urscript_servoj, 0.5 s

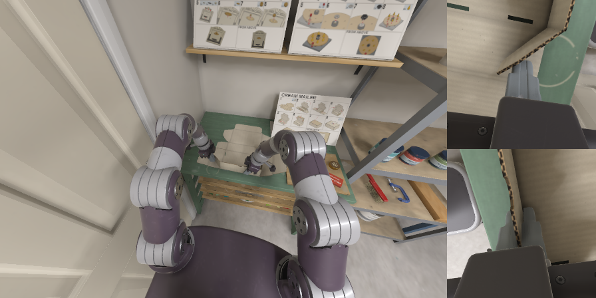R joints -16 40 22 84 32 31 -100, 492 -2 28, 4 29 -96, 100 -1 4, 7. L joints 9 32 36 72 24 41 -118, 518 202 46, 7 -26 -96, -100 0 -7, 0. Torso joints 709. Base. Camera 20 20 733, 64 15 -75, 23 -97 0
servoj([-0.2804, 0.6975, 0.3861, 1.4661, 0.5505, 0.5336, -1.7534]) # right
rq_move(236) # right
servoj([0.1594, 0.5564, 0.6207, 1.2607, 0.4234, 0.7183, -2.0658]) # left
rq_move(255) # left
set_torso([0.709])
set_base([0.000, 0.000, 0.0000])

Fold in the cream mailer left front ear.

servoj([-0.2806, 0.6967, 0.3860, 1.4673, 0.5482, 0.5377, -1.7543]) # right
rq_move(255) # right
servoj([0.0012, 0.6149, 0.5815, 1.2028, 0.4149, 0.7019, -1.8970]) # left
set_base([0.000, 0.000, 0.0004])
